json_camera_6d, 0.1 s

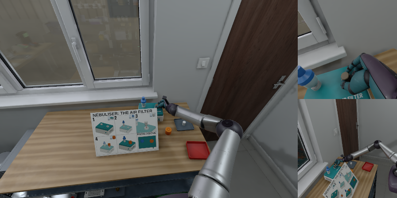R 69 50 1059, -71 25 66, 44 -58 69, 11, tips 15 27 124, 15 63 126, 6 44 74, -10 40 66, -21 39 59. Base. Camera 1694, 0 -77 -64
{"arm": {"position": [0.069, 0.050, 1.059], "rotation": [-0.556, -0.775, -0.300, 0.436, -0.580, 0.689], "gripper": 0.011, "thumb": [0.015, 0.027, 0.124], "index": [0.015, 0.063, 0.126], "middle": [0.006, 0.044, 0.074], "ring": [-0.010, 0.040, 0.066], "little": [-0.021, 0.039, 0.059]}, "base": [0.000, 0.000, 0.000]}

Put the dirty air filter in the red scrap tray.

{"arm": {"position": [0.069, 0.050, 1.059], "rotation": [-0.556, -0.775, -0.301, 0.436, -0.580, 0.689], "gripper": 0.000, "thumb": [0.016, 0.038, 0.122], "index": [0.017, 0.052, 0.122], "middle": [0.006, 0.044, 0.071], "ring": [-0.010, 0.040, 0.063], "little": [-0.020, 0.039, 0.056]}, "base": [0.000, 0.000, 0.000]}
